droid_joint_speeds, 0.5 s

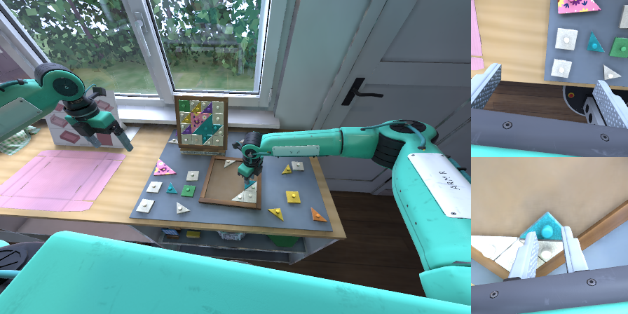R joints 85 15 -107 97 -97 73 24, 520 13 816, 0 0 -100, 86 -50 0, 28. L joints 56 85 -44 117 93 -102 31, 441 480 1029, 0 0 -100, 0 -100 0, 110. Torso joints 613. Base. Head 9 49. Camera 132 15 1401, 65 10 -75, 15 -99 0

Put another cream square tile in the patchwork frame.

[0.05, 0.33, 0.02, -0.06, 0.07, 0.00, -0.43, 0.75, 0.00, 0.00, 0.00, 0.00, 0.00, 0.00, 0.00, 0.00, 0.000, 0.000, 0.000, 0.000, 0.00, 0.00]
